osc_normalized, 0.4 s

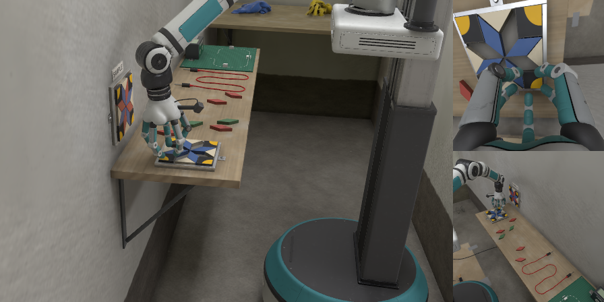R 569 426 44, -12 -9 -99, 82 55 -15, 46, tips 0 -29 147, 29 -9 147, 19 26 146, -18 26 146, -29 -9 147. Base. Camera 238 1623 645, 13 -89 -44, -99 -16 4

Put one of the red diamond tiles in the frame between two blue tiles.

[0.122, -0.440, 0.055, 0.046, -0.087, -0.125, 0.46, 0.000, -0.004, -0.004, -0.007, 0.000, -0.003, -0.003, -0.007, 0.000, 0.002, -0.008, -0.003, 0.007, 0.001, 0.000, 0.000, 0.000, 0.000]
